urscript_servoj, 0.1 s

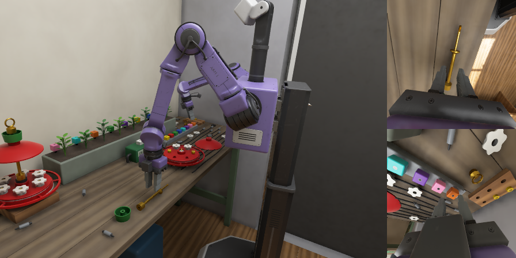R joints 121 62 36 85 -49 -100 10, 466 -491 887, -25 -17 -95, 57 -82 0, 31. L joints 148 9 -14 132 3 -17 68, 355 331 861, 0 0 -100, -98 20 0, 28. Torso joints 742. Base. Camera -5 1071 1381, 26 -91 -33, -95 -30 5
servoj([2.1055, 1.0897, 0.6324, 1.4873, -0.8495, -1.7386, 0.1747]) # right
rq_move(170) # right
servoj([2.5903, 0.1631, -0.2444, 2.3088, 0.0494, -0.2981, 1.1794]) # left
rq_move(180) # left
set_torso([0.742])
set_base([0.000, 0.000, 0.0000])

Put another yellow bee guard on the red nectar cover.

servoj([2.0421, 1.0998, 0.6515, 1.2806, -0.8531, -1.7295, -0.0225]) # right
servoj([2.5916, 0.1617, -0.2442, 2.3091, 0.0501, -0.2998, 1.1804]) # left
set_base([0.000, 0.000, 0.0002])
